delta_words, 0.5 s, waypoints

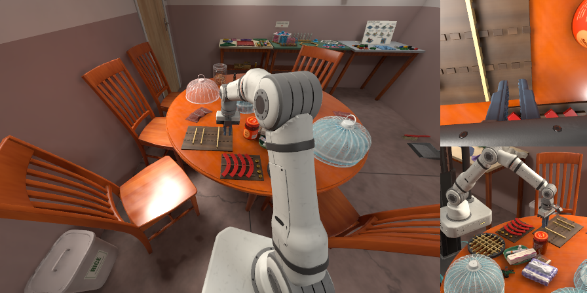R 38 516 583, 0 100 0, 100 0 -6, 13. Camera 597, 0 73 68, 100 0 0

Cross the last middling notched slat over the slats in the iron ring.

R left 49 down 14 away 38 tipaway 0
